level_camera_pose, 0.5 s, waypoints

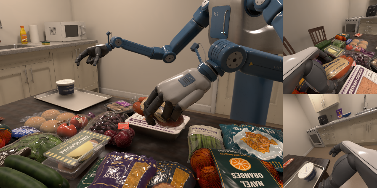R -378 276 1530, -32 59 -74, -92 0 40, 120, tips 21 -4 177, 34 137 178, 9 137 178, -14 57 94, -30 55 84. L 60 300 682, -29 89 35, 83 5 55, 56, tips 21 -23 176, 33 -103 178, 9 -98 178, -14 -61 80, -31 -60 72. Camera 1195, 0 31 95, 100 0 0
R406569633468559426408500540120t500500500i500500500m500500500r500500500l500500500 L515575420471589535583505555056t500500500i500500500m500500500r500500500l500500500

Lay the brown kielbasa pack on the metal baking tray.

R405569633468559426408500540120t500501500i500499500 L494575446471589535583505556040t503470495i499511498m499515495r500499500
